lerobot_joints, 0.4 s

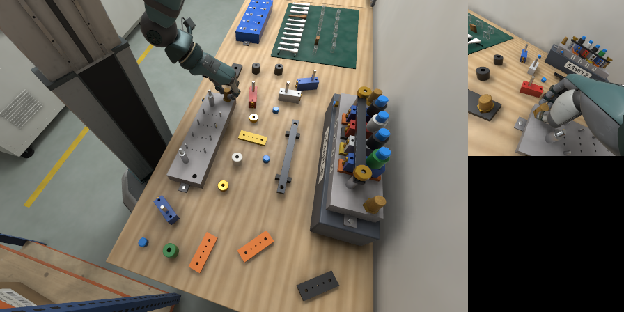R joints -36 79 130 -68 22, 312 215 61, -7 23 -97, 95 31 1, 12, tips 12 34 124, 22 59 125, 3 61 125. Torso joints 876. Base. Camera 679 -115 524, -37 34 -86, 73 68 -5
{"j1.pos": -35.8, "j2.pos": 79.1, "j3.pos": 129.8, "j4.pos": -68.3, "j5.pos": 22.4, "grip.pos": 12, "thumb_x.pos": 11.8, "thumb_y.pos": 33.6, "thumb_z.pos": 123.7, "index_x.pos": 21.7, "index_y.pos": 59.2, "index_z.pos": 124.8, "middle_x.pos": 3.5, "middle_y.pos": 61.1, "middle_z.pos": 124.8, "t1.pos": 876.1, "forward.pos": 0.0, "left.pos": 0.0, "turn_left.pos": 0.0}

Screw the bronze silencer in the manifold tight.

{"j1.pos": -35.7, "j2.pos": 79.1, "j3.pos": 129.8, "j4.pos": -68.4, "j5.pos": 22.4, "grip.pos": 17, "thumb_x.pos": 12.6, "thumb_y.pos": 30.1, "thumb_z.pos": 123.8, "index_x.pos": 22.1, "index_y.pos": 62.6, "index_z.pos": 124.9, "middle_x.pos": 3.6, "middle_y.pos": 64.2, "middle_z.pos": 124.7, "t1.pos": 876.1, "forward.pos": 0.0, "left.pos": 0.0, "turn_left.pos": 0.0}
